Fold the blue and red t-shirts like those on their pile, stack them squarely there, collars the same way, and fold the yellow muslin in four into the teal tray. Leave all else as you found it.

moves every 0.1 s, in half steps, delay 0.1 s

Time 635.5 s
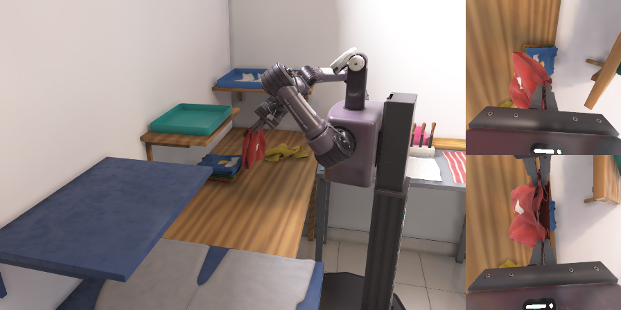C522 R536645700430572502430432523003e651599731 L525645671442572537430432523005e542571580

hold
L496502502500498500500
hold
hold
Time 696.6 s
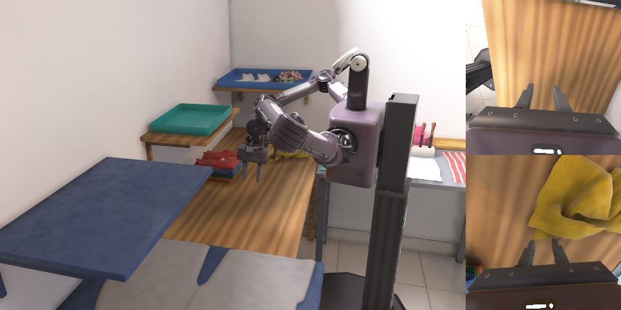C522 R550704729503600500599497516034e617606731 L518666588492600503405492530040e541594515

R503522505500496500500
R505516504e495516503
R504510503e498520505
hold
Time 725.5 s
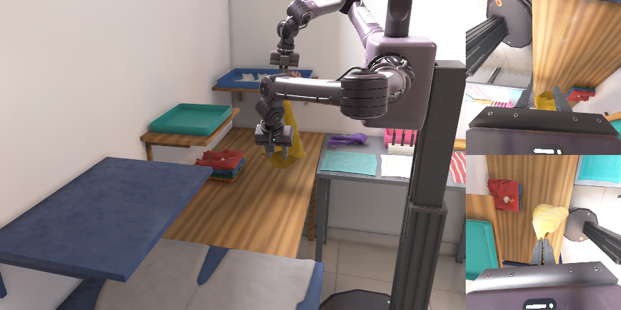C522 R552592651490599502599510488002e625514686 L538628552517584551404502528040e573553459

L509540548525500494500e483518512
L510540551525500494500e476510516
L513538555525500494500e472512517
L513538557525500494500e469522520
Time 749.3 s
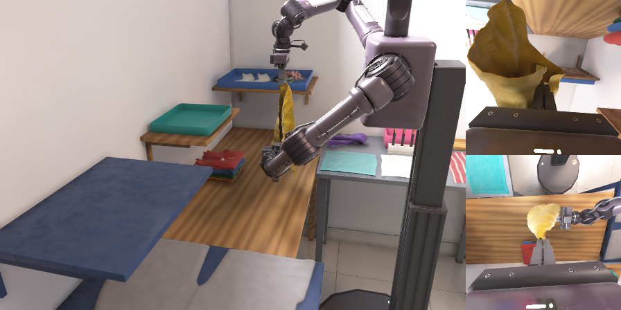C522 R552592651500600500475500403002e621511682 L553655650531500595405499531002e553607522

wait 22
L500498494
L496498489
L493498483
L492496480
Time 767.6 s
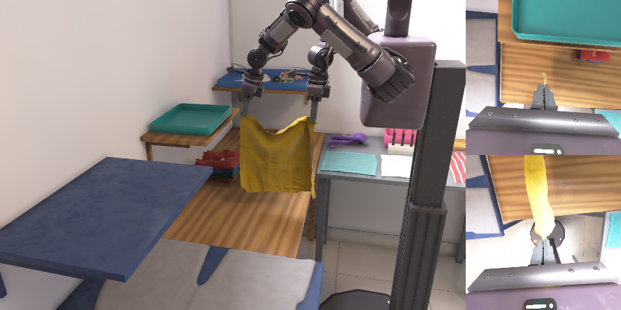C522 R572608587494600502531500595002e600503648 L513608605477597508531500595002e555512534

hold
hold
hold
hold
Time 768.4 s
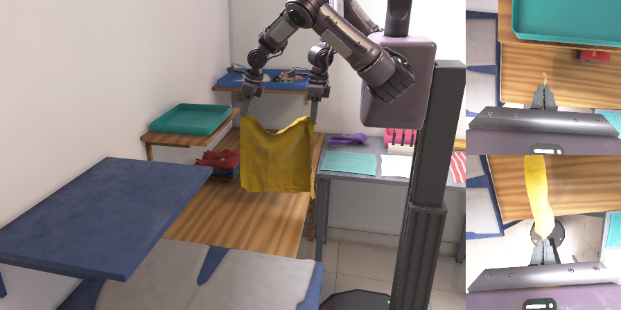C522 R572608587494600502531500595002e600503648 L513608605477597508531500595002e555512534

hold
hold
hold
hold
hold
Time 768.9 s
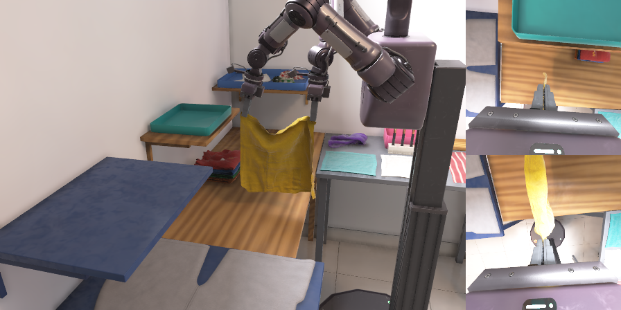C522 R572608587494600502531500595002e600503648 L513608605477597508531500595002e555512534

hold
L504500499
R502504499e500508500 L504506499e502506508
R502518499e500522500 L502520499e502520508
R504536499e497536499 L502534499e500538506
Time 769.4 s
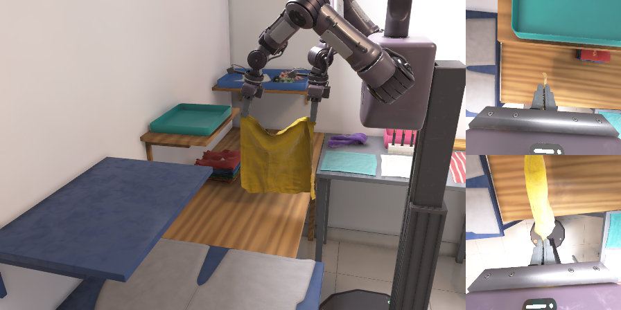C522 R572610587494600502531500595002e600503648 L513610605477597508531500595002e556512534

R504548499e493546498 L502546499e495548506
R502548499e494546500 L502548499e495550506
R502544499e496544501 L502544499e495548506
R502538499e500542500 L504538499e499544503
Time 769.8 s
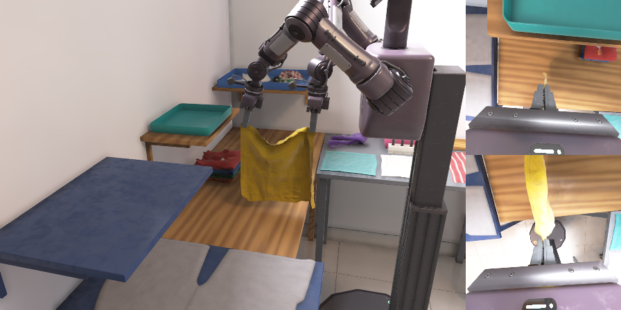C522 R572620587494600502531500595002e600512648 L513620605477597508531500595002e555521535

R504526501e508538504 L504526499e503538501
hold
hold
hold
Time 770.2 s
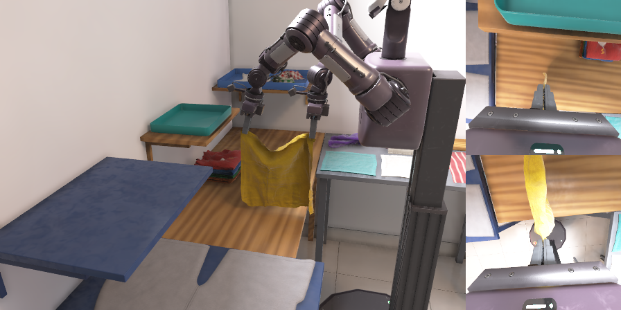C522 R572624587493600502531500595002e601519649 L513624605477597508531500595002e556528534

R502502499
hold
hold
R501502496 L501500497
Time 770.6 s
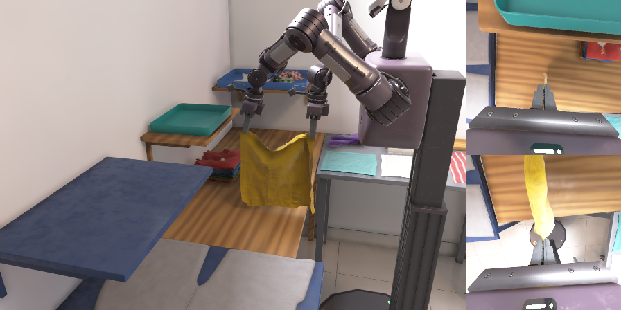C522 R572625587494600502531500595002e601519648 L513625605477597508531500595002e556527534

R501502491 L500502492
R500502485 L496504487
R496504480 L493504483501500502500e488512489
R495506476 L492504480e484516482
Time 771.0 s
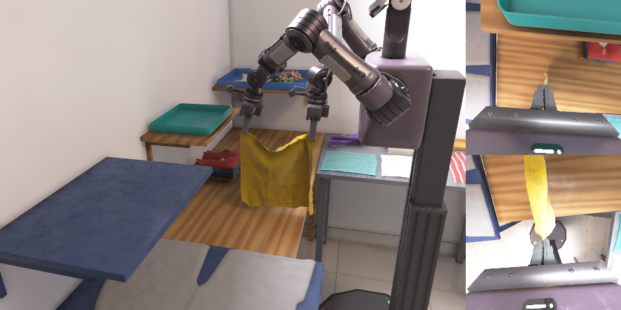C522 R572625585494600502531500595002e600519647 L512625604477597508531500595002e555528533

R496508474 L490506476501500502500e486514481
R496508474 L488506476e489510485
R497506476 L489506478499500503500e491508486
R495504478 L492506480e491510486
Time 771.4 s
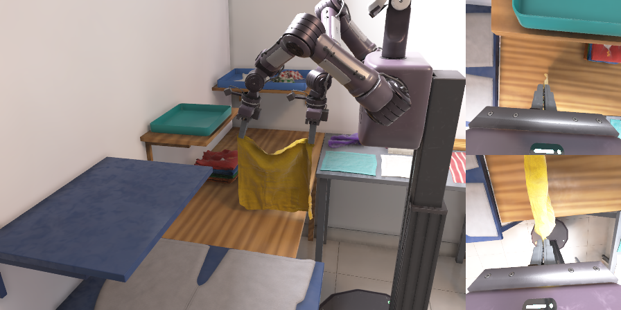C522 R570627579494600502531500595002e597520642 L509627599475597508531500595002e553530528

R497504482 L495504483501498502500e490512487
R498504486 L494502487e490514487
R499502490 L498502492501500502500e489514491
hold
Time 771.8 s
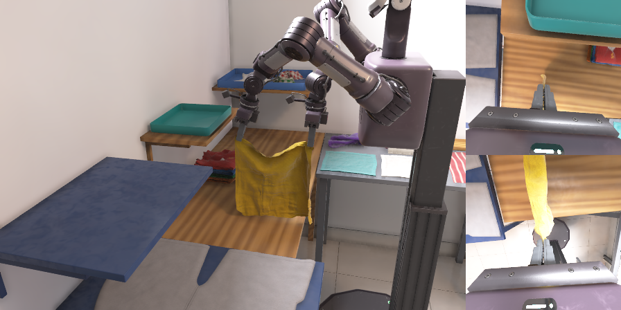C522 R569628575494600502531500595002e595521637 L507628595474596508530500595002e551532525

L502498499
hold
L503498501
hold
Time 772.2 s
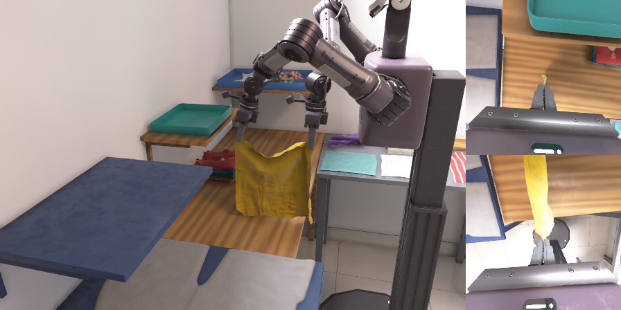C522 R569628575494600502531500595002e595521637 L507628595474596508530500595002e550533524

hold
hold
hold
hold
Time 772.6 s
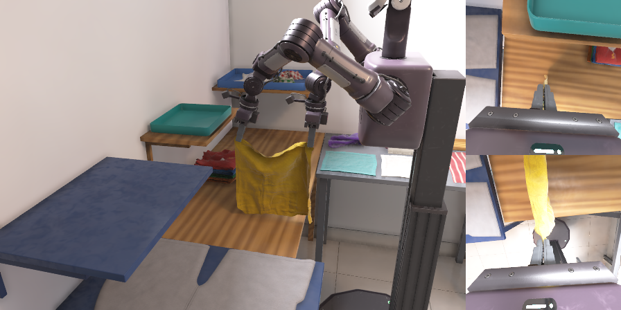C522 R569628575494600502531500595002e595521637 L507628595474596508530500595002e550533524

hold
hold
hold
hold
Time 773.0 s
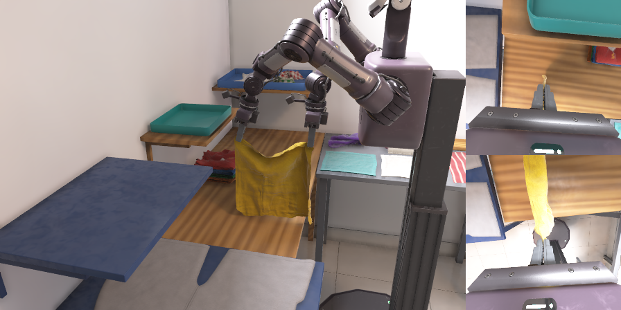C522 R569628575494600502531500595002e595521637 L507628595474596508530500595002e550533524

hold
R503504503 L503504503501500502500
R502510508501498502500 L502510506501500504500
R503518510501498504500 L499516509502500506500
R504524511502500506500 L498522513502500506500
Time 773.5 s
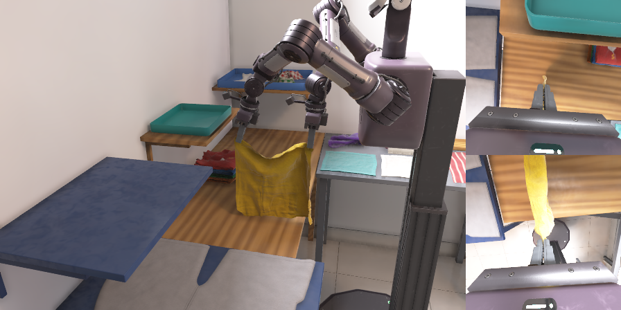C522 R569630576493600502530500595002e594521637 L507630596472596509530500595002e550533524

R503526516502500506500 L501526516502500508500
R504528520502500506500 L502528518503502510500
R507528521 L505528522
R509526522501500502500 L509528522501500504500
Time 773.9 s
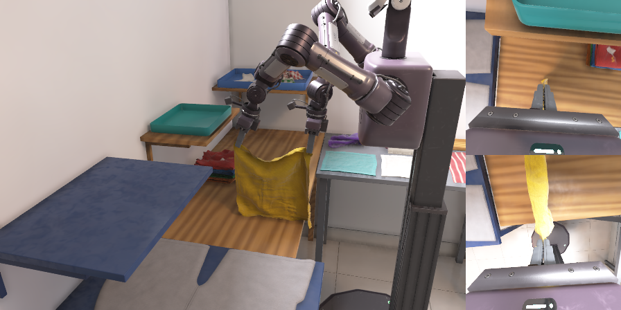C522 R569636579489599504530500595002e592523637 L506636599467594511531500595002e548536527

R510524526 L510524524
R511524528 L511522528
R511524528 L511522528
R511524528e497506511 L513524527
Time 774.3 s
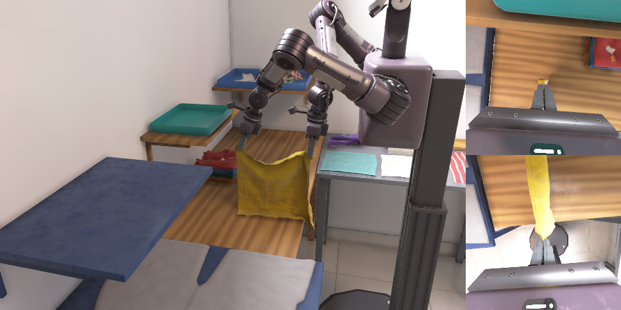C522 R571642585489599504530500595002e591525639 L508642605466593511531500595002e547539533

R513524527 L513522527
R510522526 L512524526
R510522526 L510524526
R510524526 L510524526
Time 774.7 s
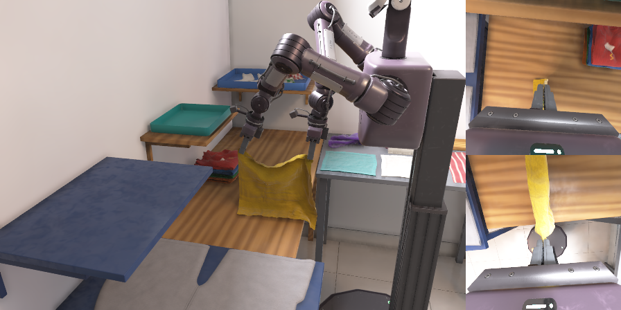C522 R572647591489599504530500595002e590527642 L510647611466593511531500595002e546543539

R512526526 L510522526
R510524526 L512522526
R510522526 L512522526e504518534
R512522526 L510524526
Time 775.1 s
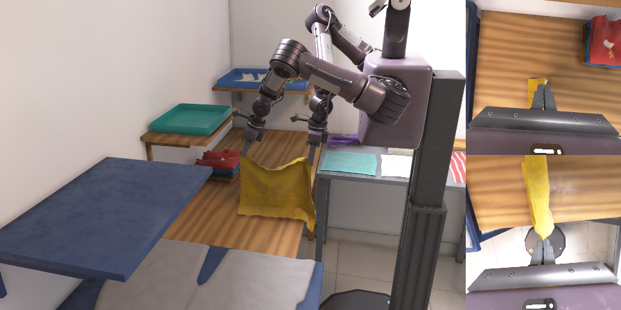C522 R574653597489599504530500595002e588529645 L512653617466593511531500595002e546548545

R510522526 L510522526
R510524526 L510522524
R510524526e494510508 L510522524
R510522526 L510524526
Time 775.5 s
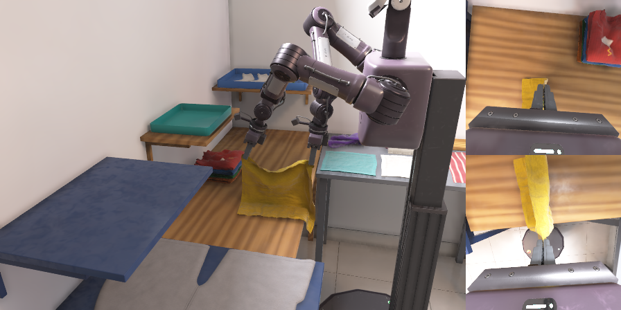C522 R576658603489599504530500595002e587532648 L514658623466593511531500595002e547552552

R510522526 L512522526e502534527
R512522524 L512522526e498542521
R512522526e492526528 L510522524e501538523
R510522526e490538543 L510522526e503538524
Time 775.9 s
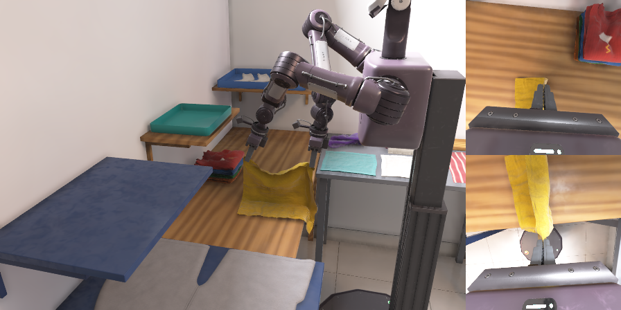C522 R578664610488599504530500595002e586536652 L516664629466593511531500595002e547560559

R510524526e492544549 L510522526e502544520
R510522526e496544547 L512522526e502546520
R509520522e500536542 L511520522e506540519
R508516519e502530533 L510516518e508534519
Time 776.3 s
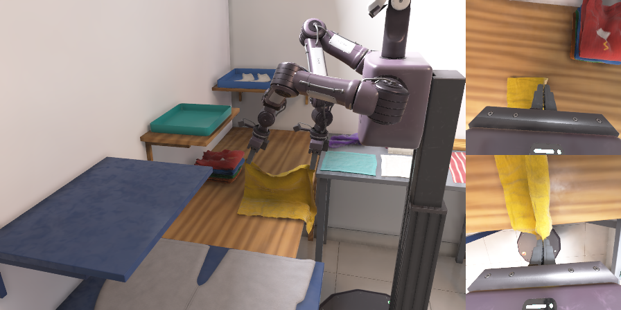C522 R580669615489599504530500595002e585543660 L518669635466593511531500595002e548566562

R508512512e503524529 L506510513e506528513
R505508509e503520522 L504506507e505522509
R503504503e502514514 L504504501
L501500497
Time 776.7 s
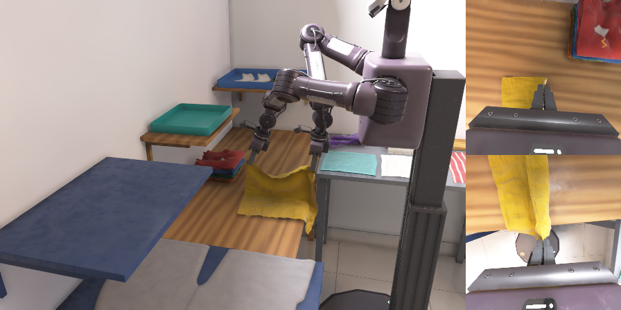C522 R581671618489599504530500595002e585548666 L519671638466593511531500595002e549572564

hold
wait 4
R501498496
R500498494 L501498496
hold
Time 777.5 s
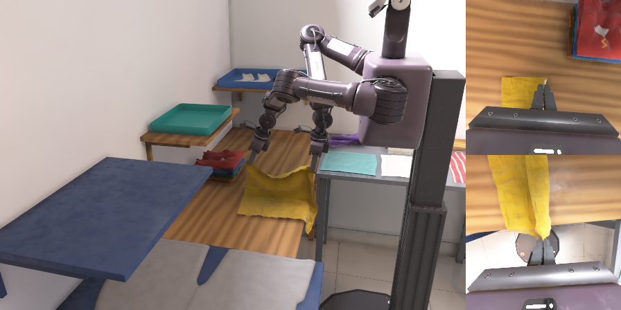C522 R581671618489599504530500595002e585549666 L519671638466593511531500595002e549572564

hold
R501500497
hold
E500508
E500528
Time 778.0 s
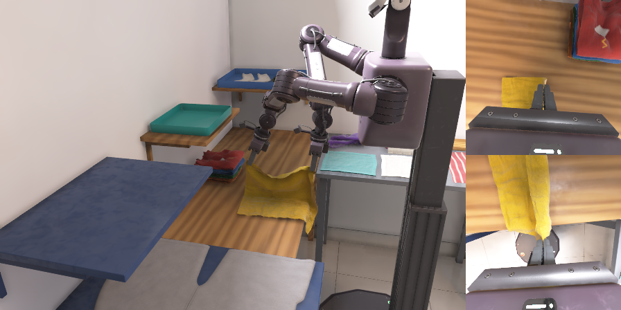C522 R581671618489599504530500595002e585549666 L518671637466593511531500595002e549572564

R501498497 E500549
E500557
E500545
hold
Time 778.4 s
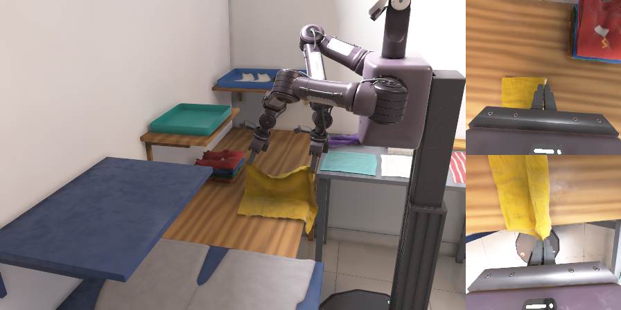C522 R581671618489599504530500595002e585549666 L518671638466593511531500595002e549572564

hold
hold
hold
hold
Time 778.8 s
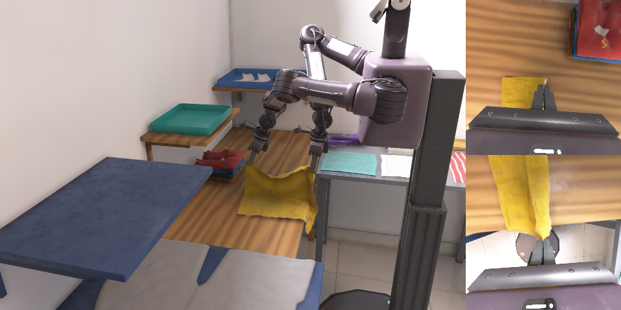C522 R581671618489599504530500595002e585549666 L518671638466593511531500595002e549572564

hold
R500494494 L500494492
R498490488501500502500e499508504 L498488486e492506488
R496484480e498516507 L496482480501500502500e487506479
R494480475e496508499 L494478475e488498474
R493474471501500502500 L491474471501500502500
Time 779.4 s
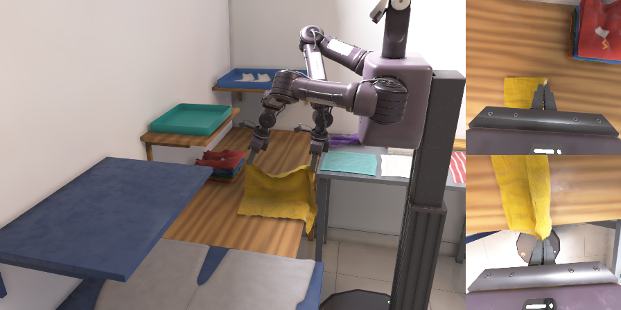C522 R580669616488599504530500595002e585550667 L518669635465593511531500595002e547572561

R492472467 L490470468501500504500
R492470467503500501500 L490468468501500504500
R492470467503500503500 L488468468
R492470467 L488470468501500502500
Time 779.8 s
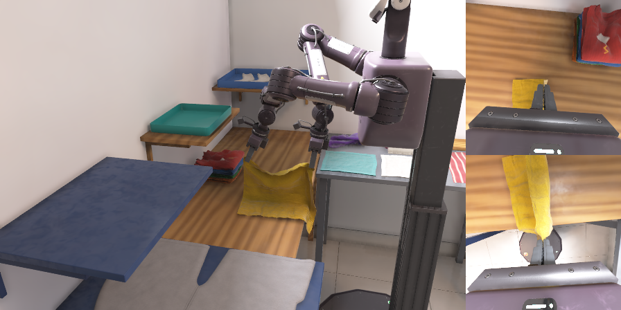C522 R578664609487599504530500595002e583547662 L515663629463592512531500595002e543568554

R492470467501500502500 L489470470501500504500
R492470467 L489470470
R492470467501500502500 L489470470501498502500
R490470468 L488470468501500504500
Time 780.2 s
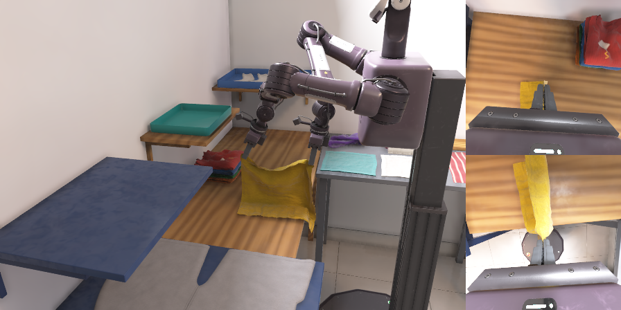C522 R576657602485599505531499595002e582544657 L512657623462591512531500595002e541563547

R490470469501498502500 L488468468
R490470469499498503500e507480481 L489470470501500502500
R489470470501500504500e508470472 L487470471
R490470469e506474473 L487470471501500504500
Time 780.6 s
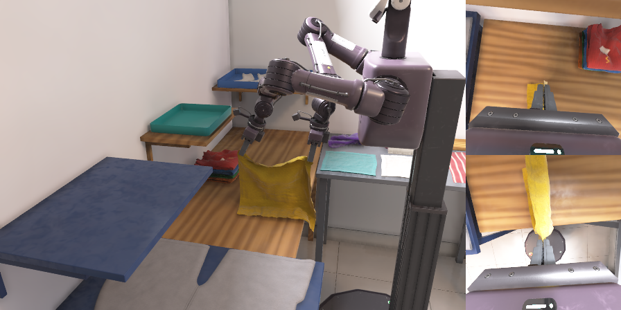C522 R573650595483598505530500595002e583538650 L509650615460591513530500595002e540558537

R490470468501500502500e504482480 L485468471
R489470470e505486484 L487468473499500503500
R490470474501500502500 L485468473499500503500
R490470476 L488468474501500502500
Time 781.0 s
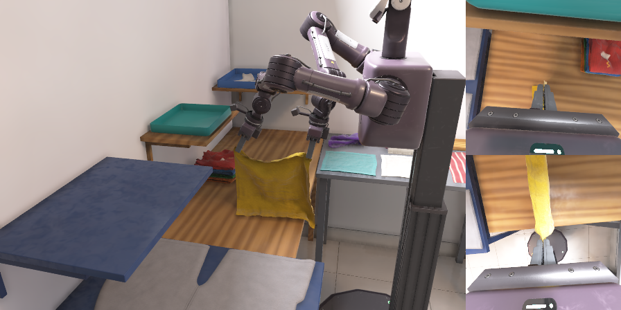C522 R570644589482598506530500595002e584535646 L506644610458590513531500595002e540555532

R490468474 L487466477
R492468473501500502500 L489464478501500502500
R492470475 L489464478
R491470478 L487464477501500502500
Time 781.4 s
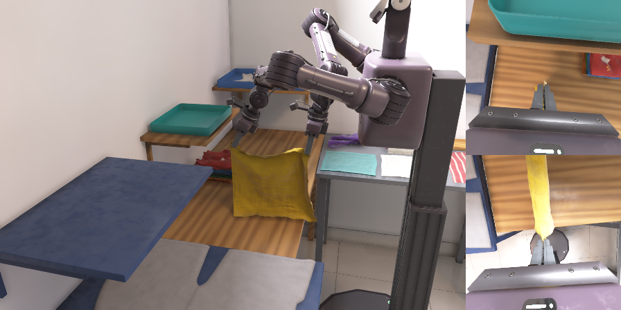C522 R568638583481598507530499595002e585532642 L502637605457589514531500595002e541552526

R492470480 L487466479
R492472481501500502500 L488468483
R493476485 L491470486e507484489
R496482489 L495476491501500502500
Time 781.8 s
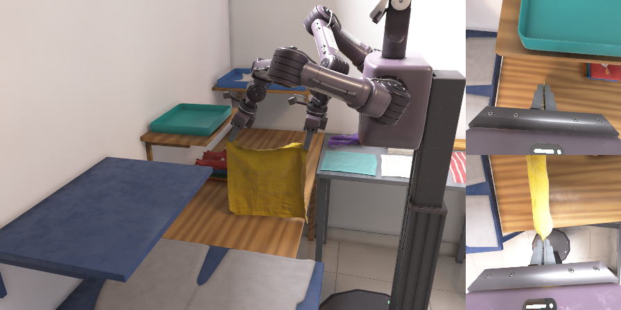C522 R565631579480598507531499595002e587530639 L499630600456589514531500595002e542549520

R500486494 L498484494
R501492497 L501492497
hold
L503498501
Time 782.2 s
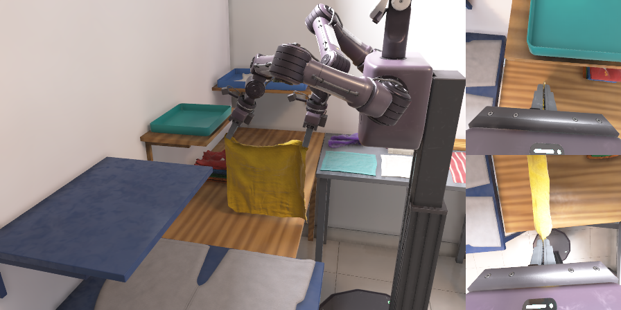C522 R565628577480598507531499595002e588529638 L498626598455588514531500595002e543547518

hold
hold
hold
hold
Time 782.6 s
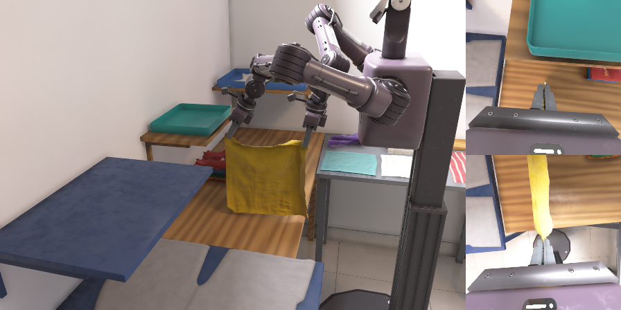C522 R564628577480598507531499595002e587529638 L498626598455588514531500595002e543547518

hold
hold
hold
hold
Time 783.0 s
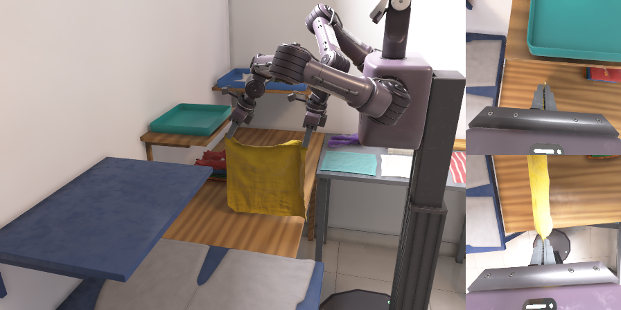C522 R564628577480598507531499595002e587529638 L498626598455588514531500595002e543547518

R504500505 L503498503
hold
hold
hold
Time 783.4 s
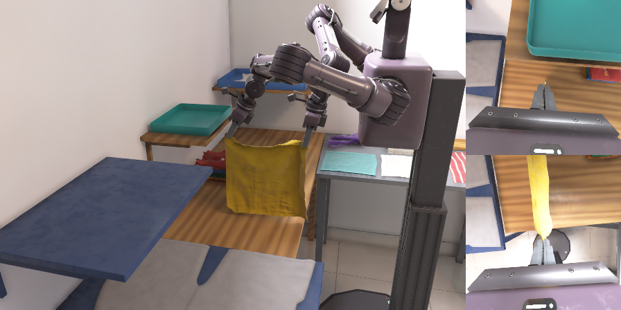C522 R564629577480598507531499595002e588529639 L498626599455588514531500595002e543547519

R504498501
hold
hold
hold
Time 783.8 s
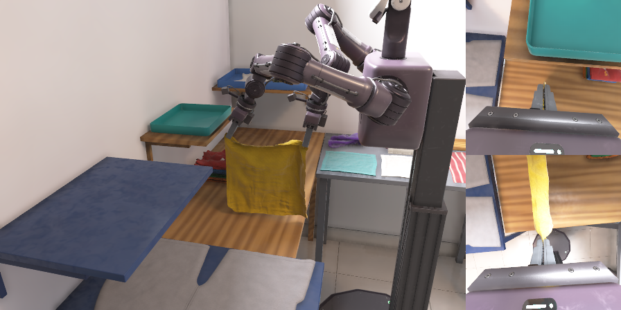C522 R565629577480598507531499595002e588529639 L498626599455588514531500595002e543547519

hold
hold
hold
hold
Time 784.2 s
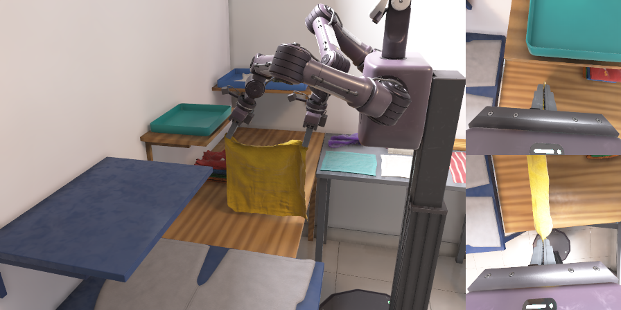C522 R565629577480598507531499595002e588529639 L498626599455588514531500595002e543547519

hold
hold
hold
hold
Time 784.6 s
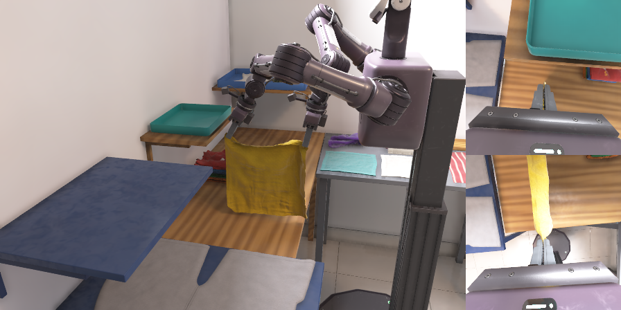C522 R565629577480598507531499595002e588529639 L498626599455588514531500595002e543547519

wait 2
L504500501
R503504503 L505504503
R505510503499498503500 L506510505501500502500
R506516505 L504518507501500504500
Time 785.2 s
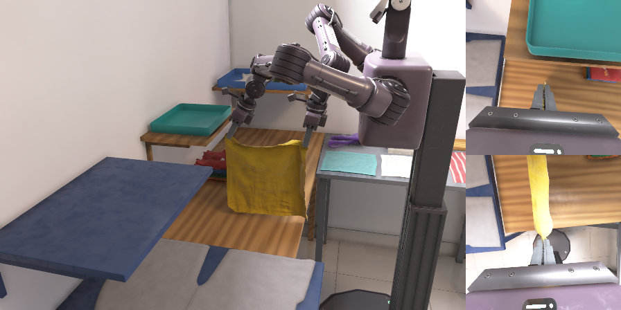C522 R565629577480598507531499595002e587529639 L498627599455588514531500595002e543547519

R507522508501500504500 L506524506502500506500
R508528512501500504500 L507528510502500506500
R509530514 L509530514502500506500
R510528518499500503500e495508504 L510528518
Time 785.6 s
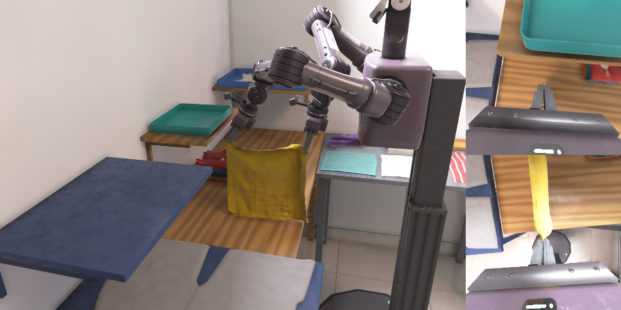C522 R565634579478597507530500595002e586531639 L499632600453587515530500595002e541549520

R510526520 L510528520
R512526524 L510524524
R510526526 L511524528
R511524528 L511524528
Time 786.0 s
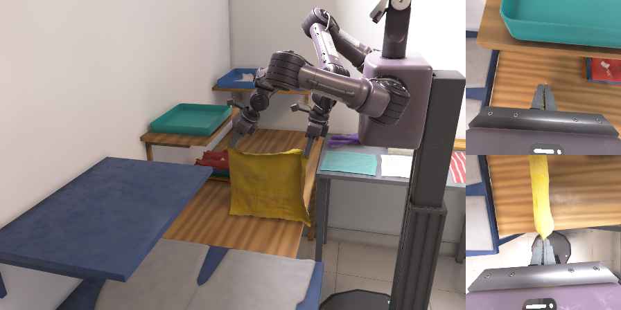C522 R567640583477597507530501595002e585533640 L500638604451586516531500595002e540552525

R511524528 L512524526
R512524526 L510522526501500502500
R510522526 L510522526
R510524526 L512524526
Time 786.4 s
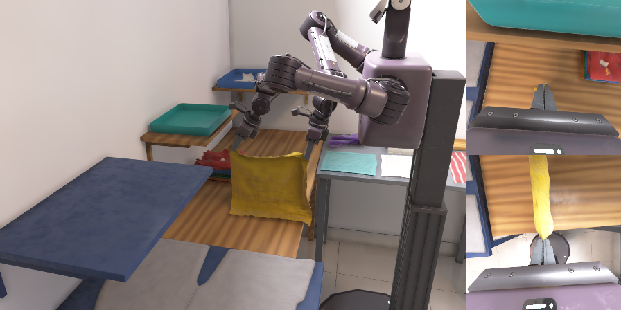C522 R569646589477597506530501595002e584535644 L502644611451586516530500595002e540556531

R512524526 L512524526
R512524526 L510524526
R510522526 L510522526
R510522526 L510522526
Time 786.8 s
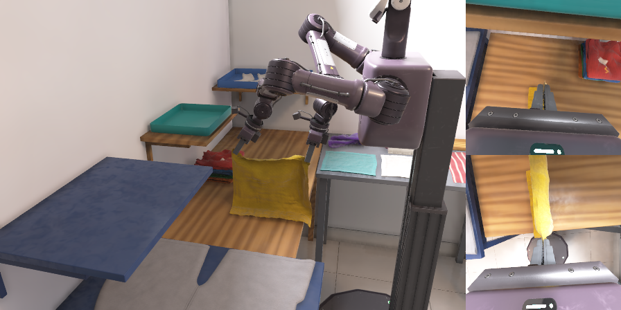C522 R571651595477597506530501595002e583538647 L504649616451586516530500595002e540559538

R510524526 L510522526
R510524526e499508511 L512522526e507514536
R512522526e501508510 L512522526
R512522526 L510522526
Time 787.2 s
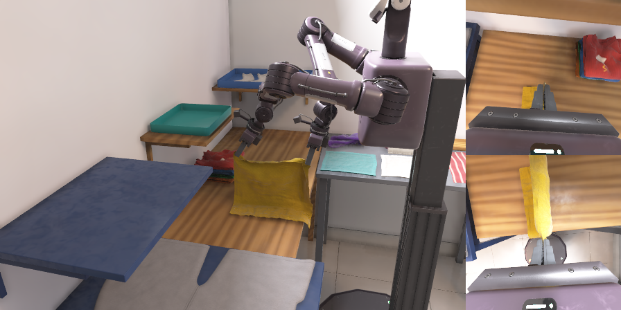C522 R573658602477597507530501595002e582540651 L506655623451586516530500595002e541563546

R510524526 L510522526
R508522527 L510522526
R510522526 L510522526
R512522524 L512522524
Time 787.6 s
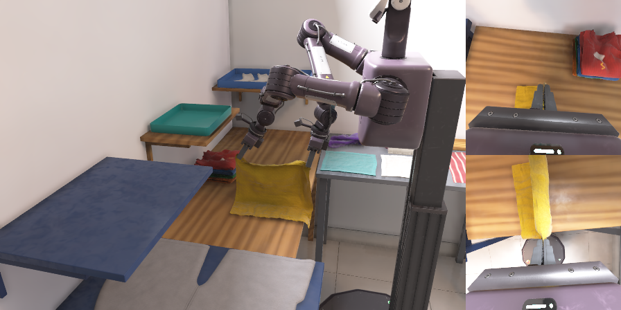C522 R574662607477597506530501595002e582543654 L508660628451586516530500595002e542567551

R512522524 L512522524
R510522524 L512522524
R510522526e503526530 L510522524
R510520524e504532534 L509518522
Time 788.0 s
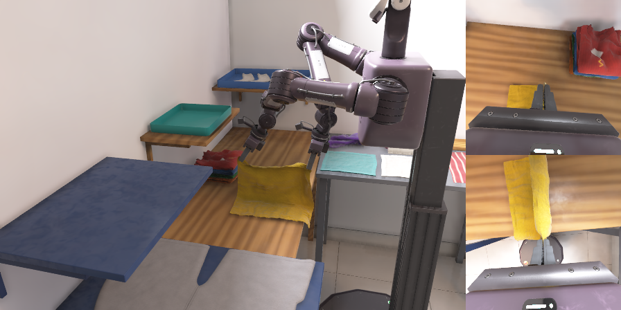C522 R576667613477597506530501595002e582547658 L510665634451586516530500595002e545571557

R510518520e505532530 L508516520
R506512513e505528530 L507512515
R504508507e505524524 L504508507
Re504514513
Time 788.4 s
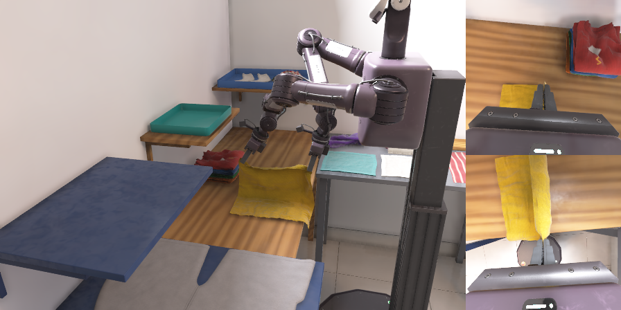C522 R578672618477597507530501595002e583553665 L511670639451586515530500595002e547575562

R502500499 L501498497
hold
hold
hold
